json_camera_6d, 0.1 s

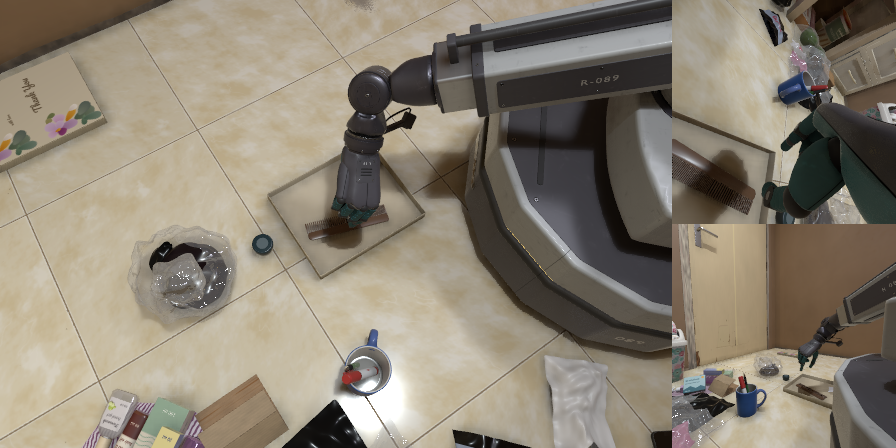R 27 -29 899, -32 39 87, 16 92 -35, 24, tips 15 17 122, 15 77 123, 7 36 87, -8 32 78, -18 32 70. Camera 946, 2 -40 -92
{"arm": {"position": [0.027, -0.029, 0.899], "rotation": [0.934, -0.032, 0.355, 0.165, 0.922, -0.351], "gripper": 0.024, "thumb": [0.015, 0.017, 0.122], "index": [0.015, 0.077, 0.123], "middle": [0.007, 0.036, 0.087], "ring": [-0.008, 0.032, 0.078], "little": [-0.018, 0.032, 0.070]}}

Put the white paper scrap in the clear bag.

{"arm": {"position": [0.028, -0.072, 0.933], "rotation": [0.965, -0.051, 0.257, 0.143, 0.924, -0.355], "gripper": 0.022, "thumb": [0.015, 0.018, 0.122], "index": [0.015, 0.074, 0.123], "middle": [0.007, 0.036, 0.087], "ring": [-0.008, 0.031, 0.078], "little": [-0.018, 0.032, 0.071]}}
